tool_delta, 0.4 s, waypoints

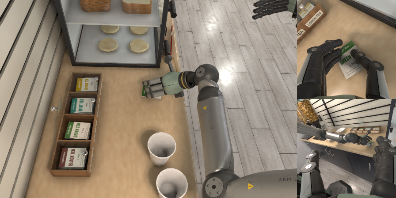R 434 424 663, -78 17 -60, -56 23 80, 126, tips 0 -75 145, 23 74 147, 0 74 147, -23 74 147. L 51 696 582, -70 64 31, 64 36 68, 19, tips 0 18 145, 23 -18 147, 0 -18 146, -23 -20 147. Camera 1630, 5 80 60, 100 -6 0

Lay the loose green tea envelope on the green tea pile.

R500500500500500500500 L483537464487506512504t500504501i500500500m500501500r500504499
